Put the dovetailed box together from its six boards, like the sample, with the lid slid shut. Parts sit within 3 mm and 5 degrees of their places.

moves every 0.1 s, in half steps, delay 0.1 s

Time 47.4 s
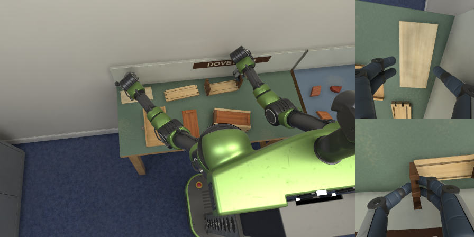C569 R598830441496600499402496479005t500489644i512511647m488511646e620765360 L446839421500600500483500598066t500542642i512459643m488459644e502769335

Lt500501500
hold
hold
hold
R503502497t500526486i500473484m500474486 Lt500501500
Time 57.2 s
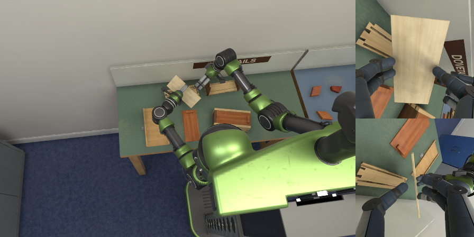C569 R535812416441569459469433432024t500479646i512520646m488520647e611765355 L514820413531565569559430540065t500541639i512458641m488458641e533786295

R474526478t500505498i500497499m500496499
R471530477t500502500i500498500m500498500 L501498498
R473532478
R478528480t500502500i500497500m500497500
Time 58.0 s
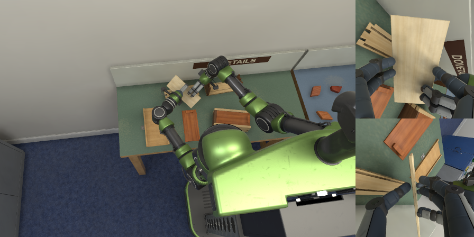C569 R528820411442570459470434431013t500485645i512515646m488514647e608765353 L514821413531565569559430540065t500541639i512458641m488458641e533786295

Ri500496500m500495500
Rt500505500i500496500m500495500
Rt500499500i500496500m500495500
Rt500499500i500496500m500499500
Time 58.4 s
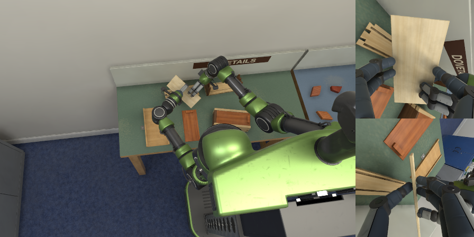C569 R528820411442570459470434431003t500489646i512510646m488509647e608765353 L514821413531565569559430540065t500541639i512458641m488458641e533786295

Ri500495500
Ri500495500 Lt500484496i500513498m500513498
Rt500503499i500499500m500496499 Lt500490500i500510500m500510500
Rt500505498i500499498 Lt500507507i500496506m500496506
Ri500499499m500496499 Lt500523509i500479508m500478508
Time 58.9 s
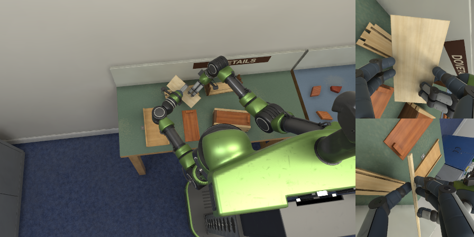C569 R528820411442570459470434431003t500488646i512507647m488508647e608765353 L514821413531565569559430540065t500541640i512458641m488458641e533786295

Ri500498499 Lt500530505i500473505m500472505
Rt500504499 Lt500527500i500474500
Lm500490499
Lm500493499
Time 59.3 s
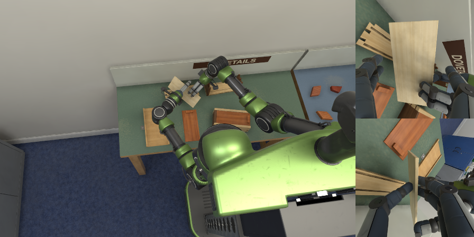C569 R528820411442570459470434431002t500489645i512509647m488507647e608765353 L514820413531565569559430540122t500571646i512431647m488432648e533786295

Lm500495499
Rt500508497i500492497m500493497 Lt500501500
Rt500520490i500483492m500484492 L499492491i500499500
R505496498503498499500t500529481i500476486m500476486 L496484483t500496500i500505500m500503500
R518486503508494497500t500529481i500476486m500476486 L491472470501500503500t500488500i500513500m500511500
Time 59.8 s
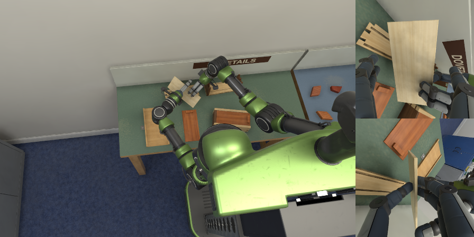C569 R528820411442570459470434431001t500490645i512508647m488507647e608765353 L514820413531565569559430540126t500575646i512427646m488427647e533786295

R537472511513488495500m500475486 L486462461503500508500m500511500
R560458523519478491500t500527483 L489462465508502521500t500489499i500511499m500510499
R579452529524470489500 L497470477513506536500t500489499i500512500m500510499
R597450537531462483500 L508482492519508552500t500489500i500505500m500511500
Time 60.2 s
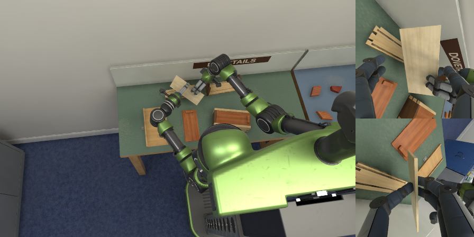C569 R533816413447575460472440425000t500491644i512507646m488506647e610766352 L511815407528566570562432539106t500563646i512440646m488439647e535786291

R607454541536458481500 L512490503524510562500t500495500i500506500m500505500
R612458543538458477500 L514496508526512567500t500495500i500504500m500505500
R616466545539456475500 L514500508527514570500t500495500i500505500m500503500
R619472546540456473500 L514502508527516570500t500498500i500502500
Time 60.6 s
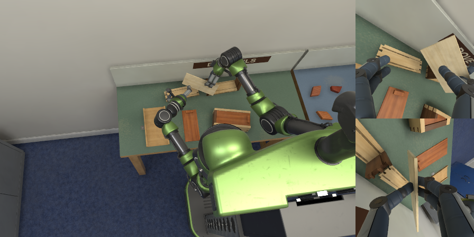C569 R551809420465588467487460409000t500491644i512507646m488506647e615769351 L512813407509562578585454527088t500554645i512448646m488447647e538786286

R624480546541454470500 L512504507528518568500
R617492543537458470500 L511506509526522567500
R604504537531464472500 L511508509526524567500
R577522528525474478500 L511510509526526567500
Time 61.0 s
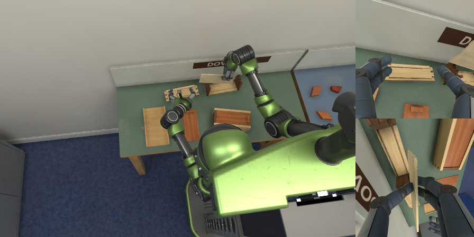C569 R573805429489598483509484402000t500491644i512507646m488506647e621773349 L513813409494549587599491511084t500551645i512450646m488450647e540786282

R553534518517482485500 L511510509526526567500
R527534507510490491500 L509510508525528565500
R512524503 L508510508525530565500
R503512499 L507510509523532564500
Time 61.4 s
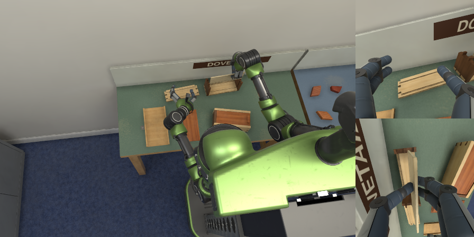C569 R585810434501600494520494402000t500491644i512507646m488506646e625776345 L515815412492531595595532497084t500551645i512450646m488450647e540786281

R501506498 L507512509523534564500
L507510509524534562500
Rt500527484i500475486 L507510509522536561500
L506510511522538561500
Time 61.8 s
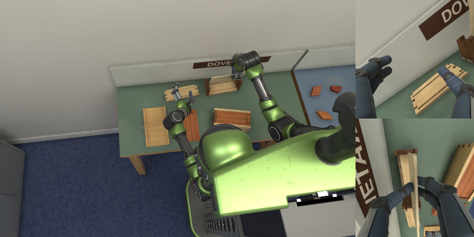C569 R585812434501600495521495402000t500491644i512507646m488506646e625776344 L516817414503515599573567487084t500551645i512450646m488450647e539786283

L506510511522540561500
L504510510522540561500
L504510510520540561500
L505510509518542560500
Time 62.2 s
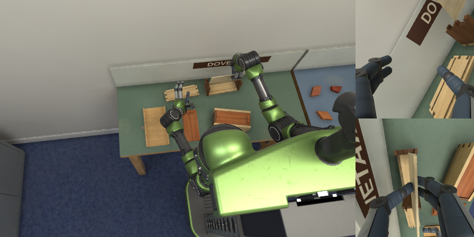C569 R585812434501600495521495402000t500491644i512507646m488506646e625776344 L518819416523506597539591485084t500551645i512450646m488450647e537786288

L507510509517542557500
L506508511515542556500
L506510511514544558500
L505508513516546559500
